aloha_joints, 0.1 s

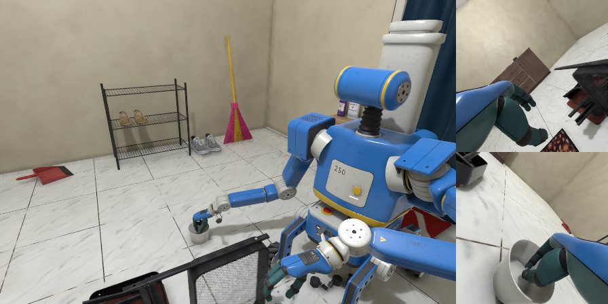R joints -6 19 24 82 1 -43 27, 440 -572 56, 9 -10 -99, 70 -70 14, 0, tips 15 36 124, 16 55 126, 7 44 65. L joints 63 71 -67 124 26 -51 74, 602 128 424, 40 -13 -91, -86 28 -42, 50, tips 15 -15 124, 22 -79 125, 4 -80 125. Torso joints 16. Base. Camera 956 411 983, -54 -74 -40, -81 59 0
[1.102, 1.234, -1.163, 2.164, 0.458, -0.882, 1.287, 0.52, 0.015, -0.015, 0.124, 0.022, -0.079, 0.125, 0.004, -0.080, 0.125, -0.109, 0.327, 0.412, 1.434, 0.013, -0.745, 0.470, 0.00, 0.015, 0.036, 0.124, 0.016, 0.055, 0.126, 0.007, 0.044, 0.065, 0.016, 0.000, 0.000, 0.000]

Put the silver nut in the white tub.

[1.102, 1.234, -1.163, 2.164, 0.458, -0.881, 1.288, 0.52, 0.016, -0.015, 0.124, 0.022, -0.079, 0.125, 0.004, -0.080, 0.125, -0.091, 0.320, 0.411, 1.365, -0.004, -0.688, 0.475, 0.01, 0.016, 0.043, 0.122, 0.017, 0.048, 0.124, 0.007, 0.044, 0.065, 0.016, 0.000, 0.000, 0.000]
